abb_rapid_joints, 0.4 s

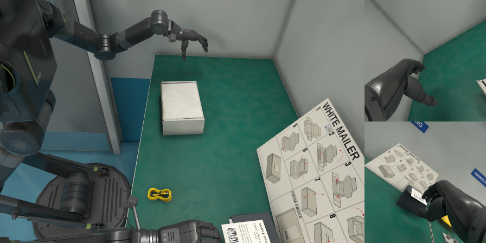R joints 73 84 -110 98 -65 -35 154, 514 -481 893, 71 -1 -70, 70 -1 71, 28, tips 15 23 124, 21 67 126, 4 66 126, -13 68 122, -28 74 109. L joints 38 29 -17 99 13 -75 29, 610 297 945, 30 6 -95, -94 -17 -31, 92, tips 15 7 124, 21 -100 125, 4 -100 125, -13 -100 122, -28 -100 105. Torso joints 292. Base. Camera 396 -690 1533, 12 69 -71, 99 -13 4
T_ROB_R: MoveAbsJ [72.9,83.6,-109.9,98.2,-65.2,-35.1,153.6], vmax, fine, tool0;
T_ROB_R: g_MoveTo 28.4;
T_ROB_R: Set_thumb [15.0,22.9,124.5];
T_ROB_R: Set_index [20.9,66.6,125.9];
T_ROB_R: Set_middle [3.9,66.1,125.9];
T_ROB_R: Set_ring [-12.6,67.8,122.0];
T_ROB_R: Set_little [-27.5,73.6,109.4];
T_ROB_L: MoveAbsJ [37.8,28.9,-17.4,99.3,12.7,-75.2,28.6], vmax, fine, tool0;
T_ROB_L: g_MoveTo 91.8;
T_ROB_L: Set_thumb [14.7,6.7,124.2];
T_ROB_L: Set_index [20.9,-100.2,125.2];
T_ROB_L: Set_middle [4.2,-100.0,125.1];
T_ROB_L: Set_ring [-12.5,-100.4,121.8];
T_ROB_L: Set_little [-28.3,-99.8,104.8];
Set_torso [292.0];
Set_base [0.0,0.0,0.0];

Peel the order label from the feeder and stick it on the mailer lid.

T_ROB_R: MoveAbsJ [69.7,72.5,-113.7,85.0,-73.2,-50.4,165.5], vmax, fine, tool0;
T_ROB_R: g_MoveTo 11.7;
T_ROB_R: Set_thumb [15.1,30.6,124.5];
T_ROB_R: Set_index [20.9,55.3,125.9];
T_ROB_R: Set_middle [3.9,56.3,125.9];
T_ROB_R: Set_ring [-12.6,58.1,122.1];
T_ROB_R: Set_little [-27.5,65.7,109.4];
T_ROB_L: MoveAbsJ [37.8,28.9,-17.4,99.2,12.7,-75.1,28.6], vmax, fine, tool0;
T_ROB_L: Set_index [20.9,-99.7,124.8];
T_ROB_L: Set_middle [4.1,-100.9,124.9];
T_ROB_L: Set_ring [-12.5,-100.5,121.7];
T_ROB_L: Set_little [-27.8,-99.4,105.0];
Set_base [0.2,0.0,0.0];
